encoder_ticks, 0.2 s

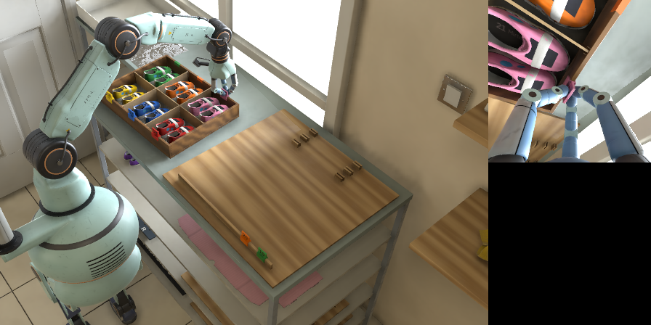R joints 90 44 70 13 59 -9, -7 -648 893, 0 -12 -99, 8 -99 12, 2, tips 0 -10 144, 5 7 147, -5 7 147. Torso joints 165. Base. Camera -1265 309 2144, 54 -45 -71, -63 -77 1
3068,2548,2848,2196,2722,1941,2,0,-10,144,5,7,147,-5,7,147,165,0,0,2048

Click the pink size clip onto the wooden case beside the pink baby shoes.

3069,2546,2847,2196,2727,1941,2,0,-2,140,-8,-5,137,10,-5,136,165,0,0,2048
